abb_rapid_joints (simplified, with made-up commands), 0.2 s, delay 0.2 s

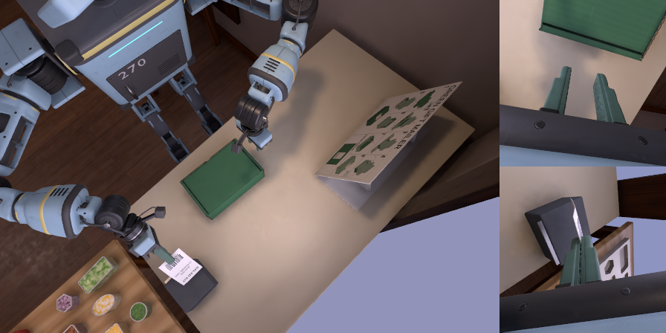R joints 107 58 -103 106 45 -49 -27, 605 -300 195, 70 6 -71, 71 7 70, 0. L joints 104 30 -96 100 85 -81 -15, 472 115 148, 0 -2 -100, -100 -8 1, 29. Torso joints 469. Base. Camera 805 -74 1049, -30 13 -95, 62 78 -9
T_ROB_R: MoveAbsJ [107.1,57.9,-103.5,106.4,44.7,-48.6,-26.8], v10, fine, tool0;
T_ROB_R: g_MoveTo 0.0;
T_ROB_L: MoveAbsJ [103.7,30.4,-96.4,99.9,85.1,-81.2,-15.3], v10, fine, tool0;
T_ROB_L: g_MoveTo 29.1;
Set_torso [469.1];
Set_base [0.0,0.0,0.0];

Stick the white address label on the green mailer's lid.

T_ROB_R: MoveAbsJ [106.1,50.5,-101.7,118.4,37.1,-65.0,-10.3], v300, fine, tool0;
Set_base [0.1,0.0,0.0];
